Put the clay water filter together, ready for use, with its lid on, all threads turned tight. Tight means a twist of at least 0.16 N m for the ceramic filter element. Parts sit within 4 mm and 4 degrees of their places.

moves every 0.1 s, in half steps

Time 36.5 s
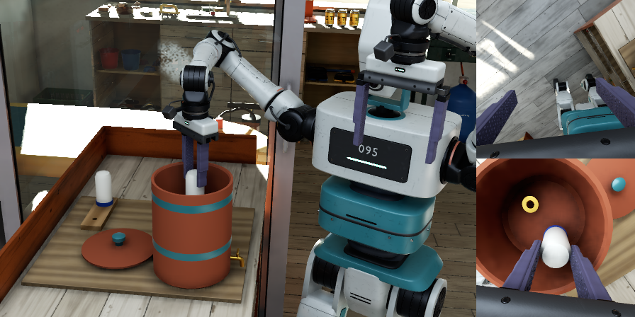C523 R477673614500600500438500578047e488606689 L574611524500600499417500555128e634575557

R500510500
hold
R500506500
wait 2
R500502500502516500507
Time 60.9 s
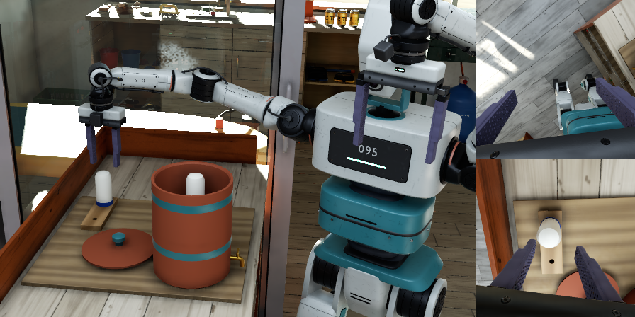C523 R407693680501600499596499473064e480635696 L574611524500600499417500555128e634575557

R478514520502476501500
R492506508
hold
hold
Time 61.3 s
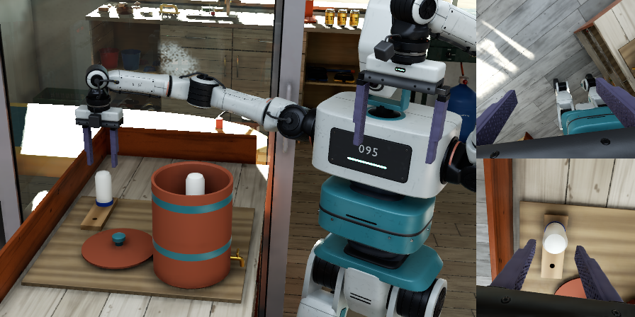C523 R405695683500600500599500484064e478639694 L574611524500600499417500555128e634575557

R498518500500500502497
R498538500
R500546500
R500546500500502500500
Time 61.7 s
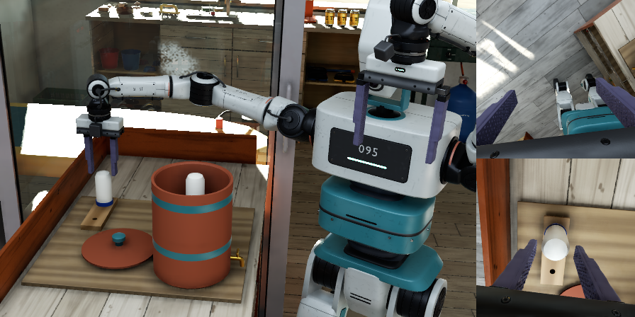C523 R405703683500600500599500484061e479638695 L574611524500600499417500555128e634575557

R500538500
R500528498
hold
R500504500
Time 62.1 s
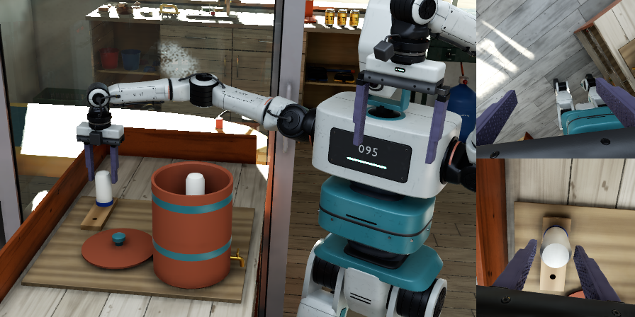C523 R404708683500600500599500483061e479638695 L574611524500600499417500555128e634575557

hold
hold
R500500500500500500494
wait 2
R500500500500498500494
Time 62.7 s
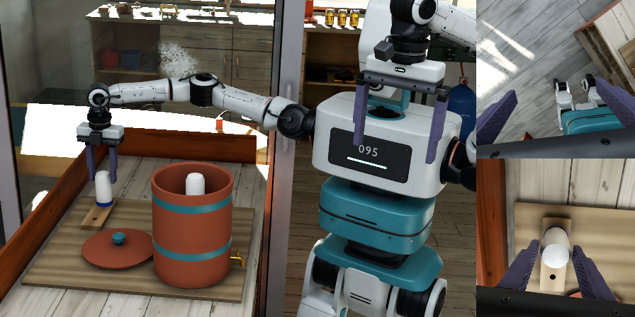C523 R404708683500600500599500483051e479638695 L574611524500600499417500555128e634575557

R500500500498498500494
R500500500498500500494
R500498500500500500494
hold
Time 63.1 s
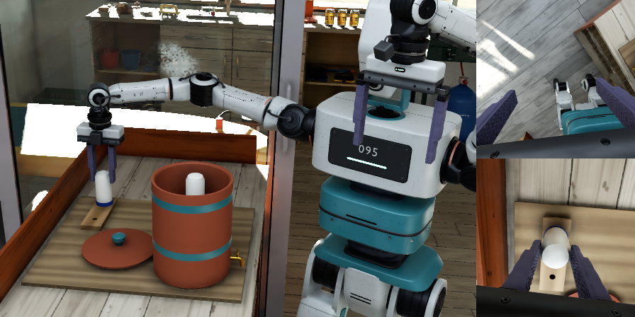C523 R404708683500600500599500484047e479638695 L574611524500600499417500555128e634575557

hold
R500498500500500500494
hold
R500488500
R500466500
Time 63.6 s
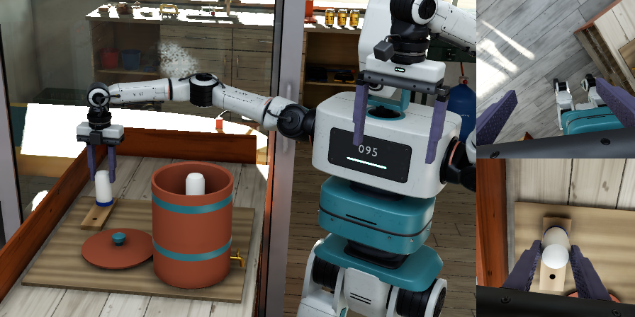C523 R404707683500600500599500484047e479638695 L574611524500600499417500555128e634575557

R505440495500494500500
R511418487500480500500
R522406474500464500500e505488505
R535404458500452500500e513466509
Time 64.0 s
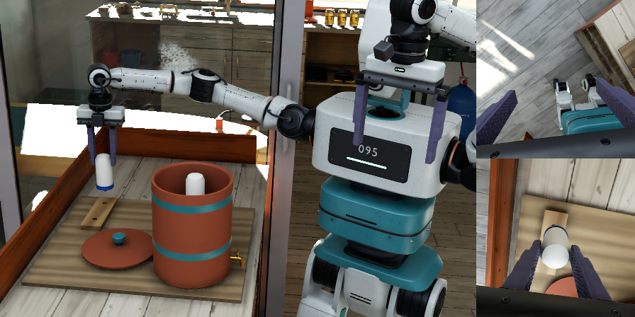C523 R407690680500600500600500499047e480636696 L574611524500600499417500555128e634575557

R546410443500444500500e521436509
R553418433500442498500e524430504
R556424428500442498500e522434499
R556426428498442499500e523432492
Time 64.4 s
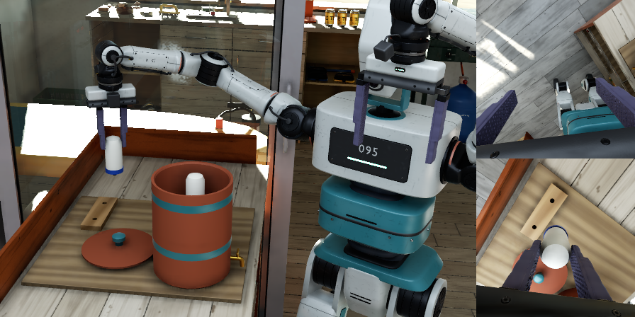C523 R418672666499600501591500542047e484621697 L574611524500600499417500555128e634575557

R556426428498442499500e525430485
R558424428498440499500e522436480
R556424428500440498500e522438474
R556426428500442500500e521440468
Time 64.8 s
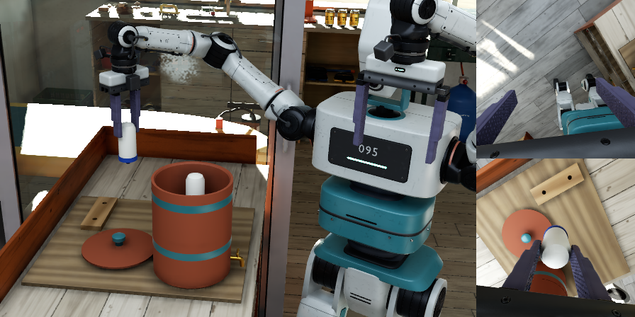C523 R430655650500600500563500578047e490606692 L574611524500600499417500555128e634575557

R558428426498442500500e517452469
R557430424498442499500e510462467
R561442421500442498500e508466465
R566458416500442498500e508470465
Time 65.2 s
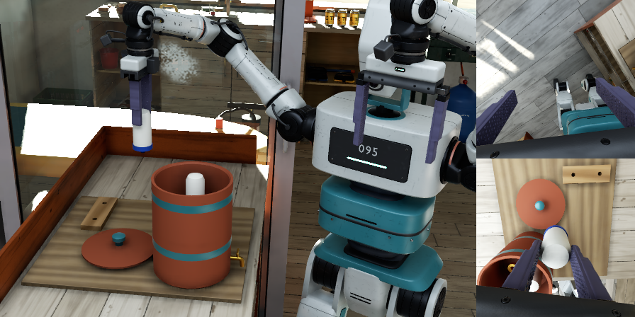C523 R444640633499600500522500598047e493597685 L574611524500600499417500555128e634575557

R569474413498444499500e506476466
R570490410498444499500e504480466
R572500408498442500500
R570502408500442500500e493488456
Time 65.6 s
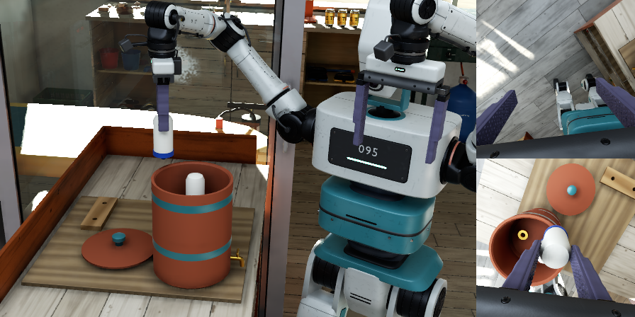C523 R457637616500600500483500599047e494591677 L574611524500600499417500555128e634575557

R566502416500442498500
R558502426498442499500
R547500439498448499500
R534500454498460499500
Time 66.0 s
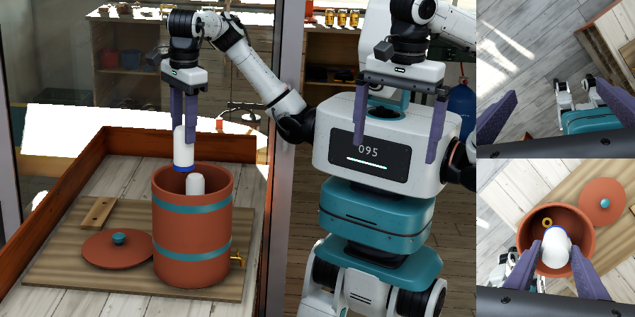C523 R473637597499600500438499578047e493589666 L574611524500600499417500555128e634575557

R521500470498476499500
R509500487500490498500
R501498498500498500500
hold
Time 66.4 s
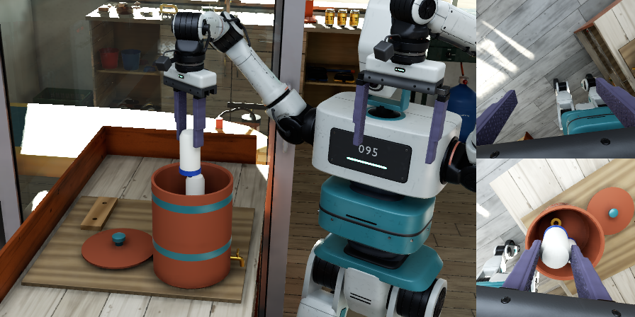C523 R476637593500600500429500571047e493589664 L574611524500600499417500555128e634575557

hold
R498530500
R498564500
R498588500
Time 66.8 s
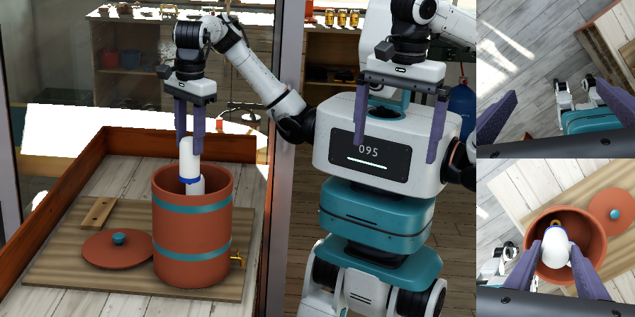C523 R475644593500600500429500571047e491591665 L574611524500600499417500555128e634575557

R498596499
R498594500
R500584500
R500564500
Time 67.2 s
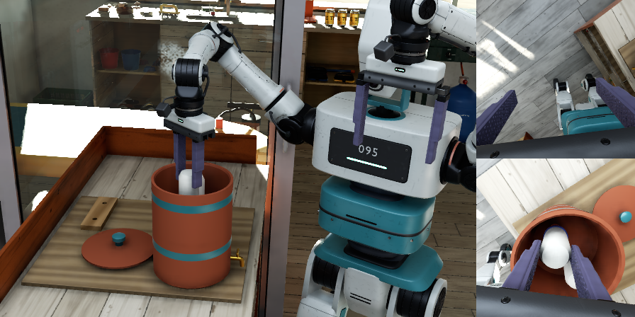C523 R475663593500600500430500571047e486597667 L574611524500600500417500555128e634575557

R500546500
R500528500
R502516500
R500510500
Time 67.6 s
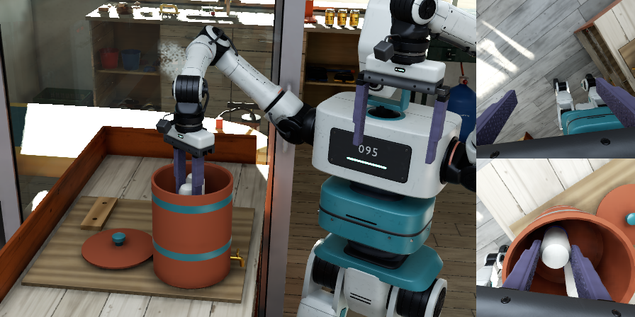C523 R475673593500600500430500571047e484599667 L574611524500600499417500555128e634575557

R500510500
hold
hold
hold
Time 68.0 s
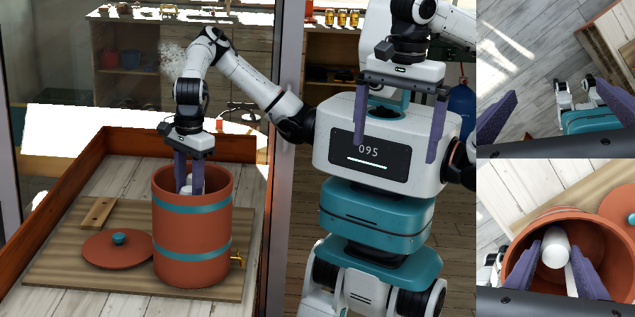C523 R475674593500600500430500571047e484599667 L574611524500600499417500555128e634575557

R498502500500516500507
R498500500500534500500
R498500500500552500500
R498500500500568500500
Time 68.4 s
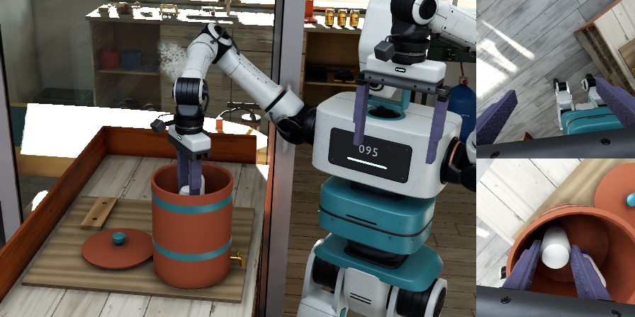C523 R475674593500600500455500589047e485597667 L574611524500600499417500555128e634575557

R498500500500586500500e514482497
R498500500500600500500e510486498
R498500500500606500500e502496500
R498500500500608500500e499504502
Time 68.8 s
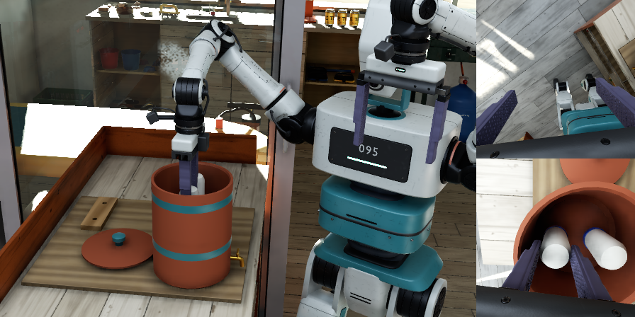C523 R475674593500600500529500596048e487595666 L574611524500600499417500555128e634575557

R498500500500608500500e502500500
R498500500500608500500e500500500
R498500500500606500500e502498500
R498500500500606500500e502498500
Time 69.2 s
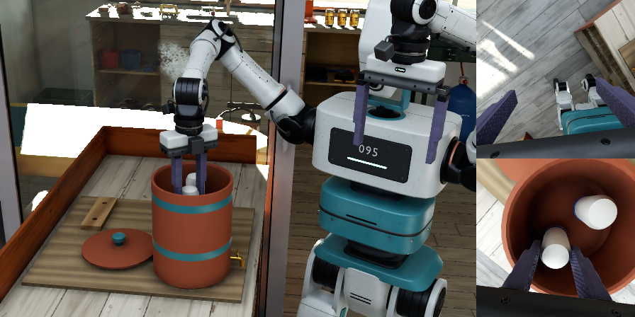C523 R475674593500600500590500544048e487594666 L574611524500600499417500555128e634575557

R498500500500608500500e496504501
R498500500500608500500e500500500
R498500500500608500500e502498500
R498500500500608500500e496504501
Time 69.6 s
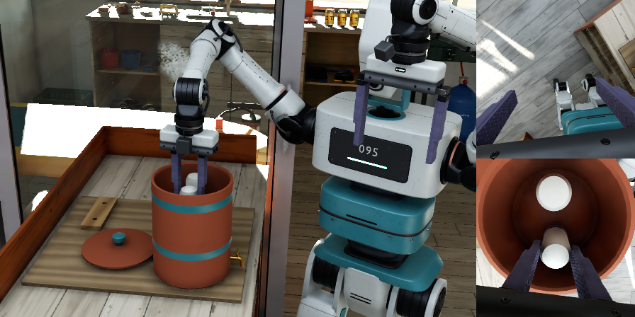C523 R475674593500600499593500463048e487594666 L574611524500600499417500555128e634575557

R498500500500606500500e500500500
R498500500500606500500e501498498
R498500500500608500500e496504501
R498500500500608500500e498502500
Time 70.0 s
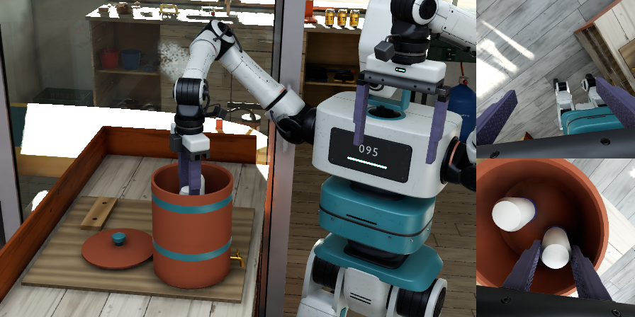C523 R475674593500600500536500407048e487595666 L574611524500600499417500555128e634575557

R498500500500608500500e501498498
R498500500500608500500e502500500
R498500500500606500500e500500500
R498500500500602500500e498502500
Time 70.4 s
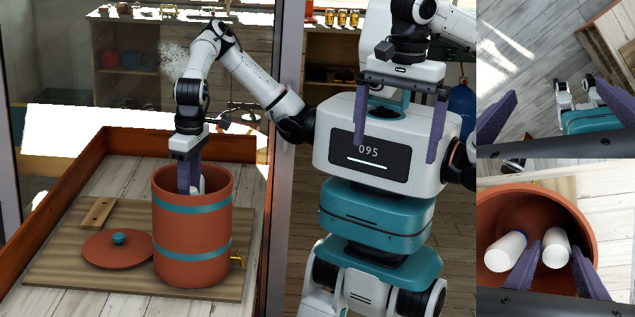C523 R475674593500600500465500406048e487595666 L574611524500600499417500555128e634575557

R498500500500586500500
R498500500500562500510e502498500
R498500500500534500509
R498500500500508500500
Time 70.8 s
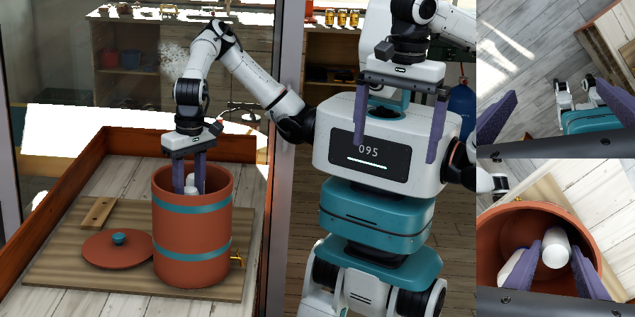C523 R475674593500600500425500434057e487594666 L574611524500600499417500555128e634575557

R498500500500486500500
R500500500500464500500
R500500500500434500500
R500500500500408500500
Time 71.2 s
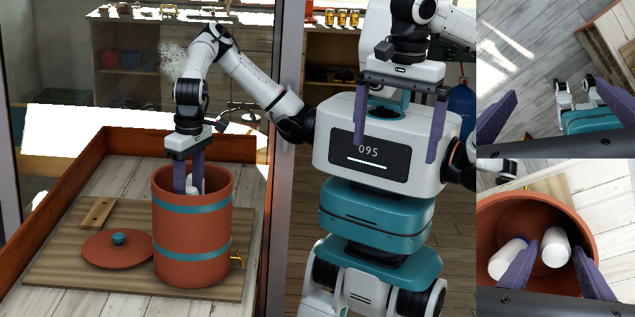C523 R475674593500600500455500411057e486596667 L574611524500600499417500555128e634575557

R500500502500396500500e477532508
R500500500500394500500
R500500500500396500500
R500500500500396500500
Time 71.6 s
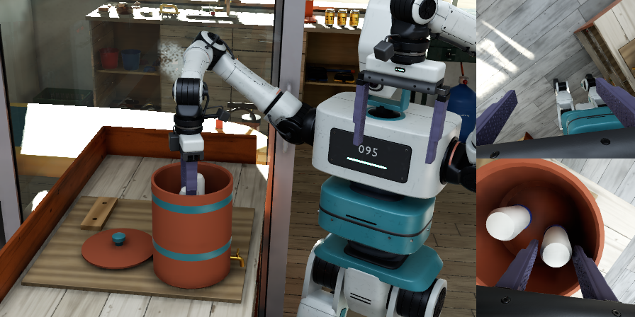C523 R475674593500600500534500406057e481602668 L574611524500600499417500555128e634575557

R502502500500396500500
R500500500500396500500e484524502
R500500500500396500500
R500500500500396500500
